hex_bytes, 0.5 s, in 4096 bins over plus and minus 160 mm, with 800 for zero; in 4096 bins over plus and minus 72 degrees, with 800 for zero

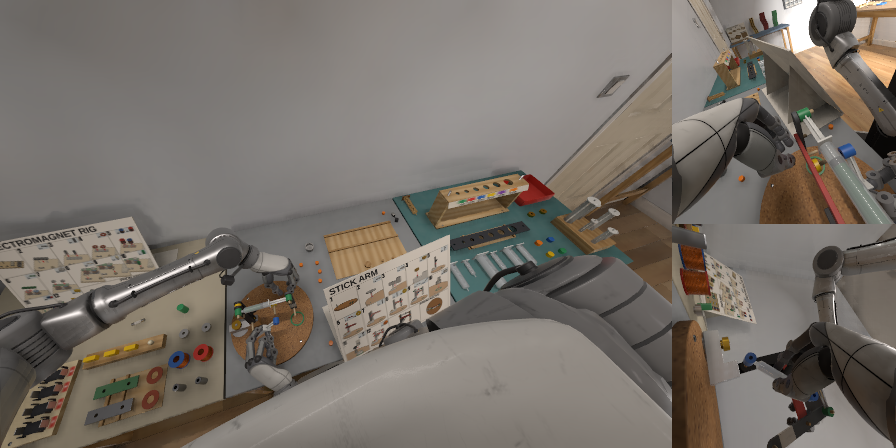R -211 712 150, -19 19 96, -71 -71 0, 10, tips 16 37 134, 26 63 135, 7 63 135, -11 47 60. L -156 666 259, 9 95 -30, -96 0 -28, 11, tips 16 -37 134, 25 -64 136, 7 -64 135, -11 -65 131. Base. Head -24 52. Camera 827, 0 79 61, 100 0 0

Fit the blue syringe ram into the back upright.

7EB80183E7BC8697E9FFF80080080080080080080080080080080080082A7FE80B800800800E60800800800800800800800800800800800800800800800800800
